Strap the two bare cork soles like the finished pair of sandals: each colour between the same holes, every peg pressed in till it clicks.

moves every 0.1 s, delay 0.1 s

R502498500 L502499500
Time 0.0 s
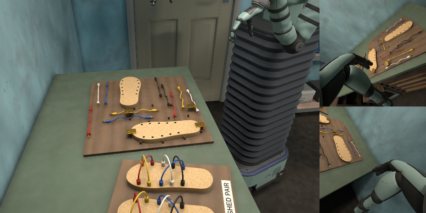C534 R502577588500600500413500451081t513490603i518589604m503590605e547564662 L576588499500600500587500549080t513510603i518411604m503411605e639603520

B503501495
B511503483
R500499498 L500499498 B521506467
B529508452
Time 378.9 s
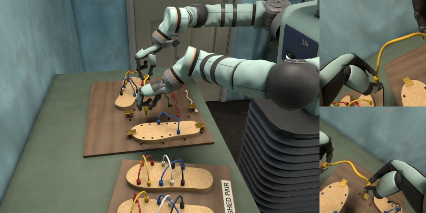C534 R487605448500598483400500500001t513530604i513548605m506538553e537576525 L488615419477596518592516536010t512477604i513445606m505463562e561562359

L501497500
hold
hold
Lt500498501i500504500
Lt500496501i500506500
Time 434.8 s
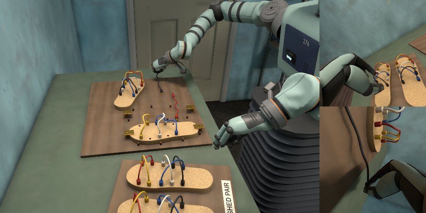C534 R496648547489576564401500484001t513529604i513547606m506538553e568584575 L537607367471594516591522535015t513480604i513441605m506463563e628580321

hold
hold
R501501500t501512496i502487495
R501504500t501510497i502489496
R501508500t501509497i502490496
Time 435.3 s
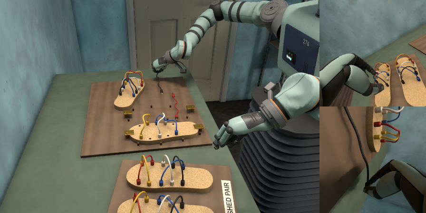C534 R496649547489576564401500484001t513529604i513547606m506538553e568584575 L537607367471594516591522535015t513480604i513441605m506463563e628580321

R501511500t501508498i502491497
R501510500
R501508500t501506499i501494498
R501505500t500502499i500498499
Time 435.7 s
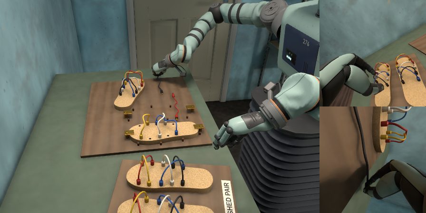C534 R496653547489576564401500484001t513528604i514547606m506537553e568587574 L536607367471594516591522535015t513480604i513441605m506463563e628580321

Rt500500499i499500500
R501499499t500499500i499501500
Rt500498500i500502500
Rt500498500i500502500
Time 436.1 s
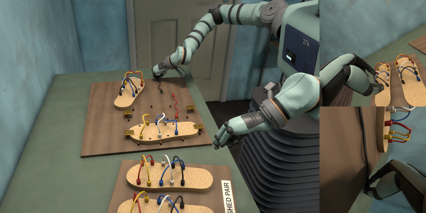C534 R496655546490576564401500484004t513526604i513549606m506537553e567588574 L537607367471594516591522535015t513480604i513441605m506463563e628580321

Rt501496500i500504500
Rt500498500i499505500m500500502
Rt500499500m500499504
Rt500501500m500500503
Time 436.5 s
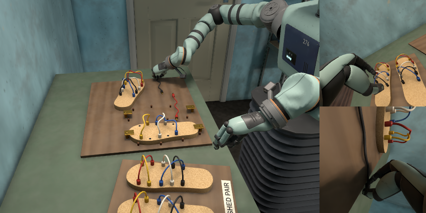C534 R496655546489576564401500484009t513524604i513553606m506537554e567588574 L536607367471594516591522535015t513480604i513441605m506463563e628580321

Rm500499506
R501499501
Rm500500504
R501500501
